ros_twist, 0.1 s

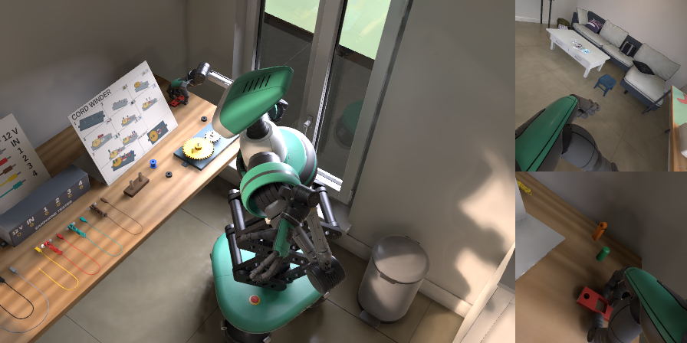R 328 -584 -1, 8 6 -100, 73 -68 2, 15, tips 17 25 106, 17 65 108, 6 43 74, -10 40 66, -21 39 60. L 221 502 349, 85 -1 -53, 8 -99 15, 96, tips 15 12 123, 21 -106 124, 4 -106 125, -13 -107 122, -28 -104 102. Base. Camera 460 1377 1613, -18 -67 -72, -98 18 8

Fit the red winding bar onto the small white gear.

right_twist: {linear: {x: 0.000, y: 0.000, z: 0.000}, angular: {x: 0.00, y: 0.00, z: 0.00}}
right_gripper: {position: 0.000}
right_thumb: {thumb_x: 0.002, thumb_y: 0.019, thumb_z: -0.006}
right_index: {index_x: 0.005, index_y: -0.015, index_z: -0.010}
right_middle: {middle_x: 0.000, middle_y: 0.000, middle_z: -0.010}
right_ring: {ring_x: 0.000, ring_y: 0.000, ring_z: -0.010}
right_little: {little_x: 0.004, little_y: 0.000, little_z: -0.015}
left_twist: {linear: {x: 0.000, y: 0.000, z: 0.000}, angular: {x: 0.00, y: 0.00, z: 0.00}}
left_gripper: {position: 0.096}
left_thumb: {thumb_x: 0.000, thumb_y: 0.000, thumb_z: 0.000}
left_index: {index_x: 0.000, index_y: 0.000, index_z: 0.000}
left_middle: {middle_x: 0.000, middle_y: 0.000, middle_z: 0.000}
left_ring: {ring_x: 0.000, ring_y: 0.000, ring_z: 0.000}
left_little: {little_x: 0.000, little_y: 0.000, little_z: 0.000}
cmd_vel: {linear: {x: 0.000, y: 0.000}, angular: {z: 0.00}}
